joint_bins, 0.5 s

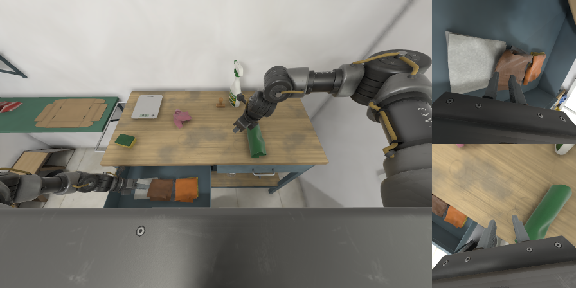R joints 88 26 -105 106 -59 -17 121, 534 -106 1032, 24 24 -94, 71 -70 0, 35. L joints 40 60 -107 78 -9 24 107, 328 394 760, 10 -61 -79, -2 -79 61, 22. Torso joints 894. Base. Head 0 59. Camera 118 0 1574, 52 0 -86, 0 -100 0

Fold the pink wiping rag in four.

129 128 128 128 127 128 129 81 167 156 119 199 92 54 137 65 127 128 128 128 128 128
